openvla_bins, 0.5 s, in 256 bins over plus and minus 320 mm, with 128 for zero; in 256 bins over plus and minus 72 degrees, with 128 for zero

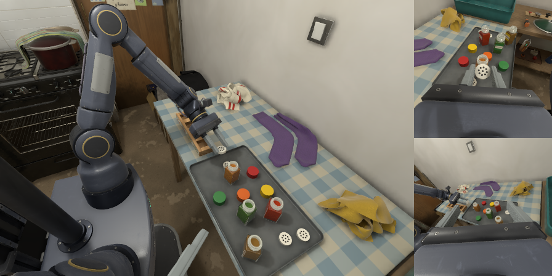R 39 169 237, 47 -38 80, 81 55 -21, 110. L 49 33 682, 57 81 -11, -75 46 -48, 36. Base. Camera 1453, 1 -71 -70

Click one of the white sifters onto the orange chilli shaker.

128 128 128 128 128 128 255 140 140 122 120 133 123 60 128 128 128
